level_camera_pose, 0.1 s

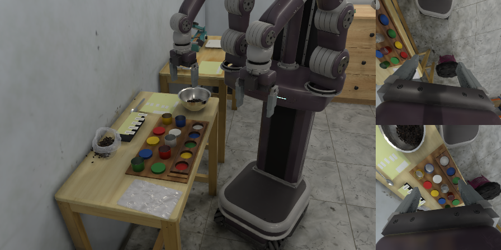R -36 514 1096, 0 100 0, 78 0 -63, 94. L 185 476 805, 0 100 0, 78 0 -63, 94. Base. Camera 755, -2 55 83, 100 4 0
R491629524500600500578500437094 L546619451500600500578500437094 B500500500

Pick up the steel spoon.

R491629524500600500576500436056
